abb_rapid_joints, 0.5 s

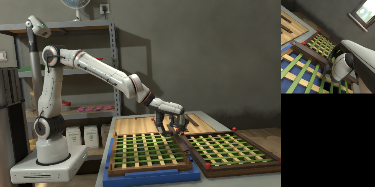R joints 22 9 107 38 33 -72, 680 -139 847, 18 2 -98, 98 11 18, 4, tips 25 48 155, 26 83 157, 9 64 89, -14 61 79, -31 59 72. Torso joints 291. Base. Camera 593 -1077 1171, -6 99 -14, 100 5 -6
MoveAbsJ [22.0,9.2,106.7,38.4,33.3,-71.7], vmax, fine, tool0;
g_MoveTo 4.4;
Set_thumb [24.6,47.9,154.8];
Set_index [25.6,83.2,156.6];
Set_middle [9.3,64.1,88.9];
Set_ring [-14.0,61.3,79.3];
Set_little [-31.2,59.4,71.8];
Set_torso [291.0];
Set_base [0.0,0.0,0.0];

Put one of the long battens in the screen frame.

MoveAbsJ [22.3,10.0,107.9,43.4,32.1,-76.8], vmax, fine, tool0;
g_MoveTo 0.0;
Set_thumb [25.5,55.3,151.5];
Set_index [26.7,76.7,153.8];
Set_middle [9.3,64.5,89.5];
Set_ring [-14.2,61.6,79.1];
Set_little [-30.3,58.9,72.6];
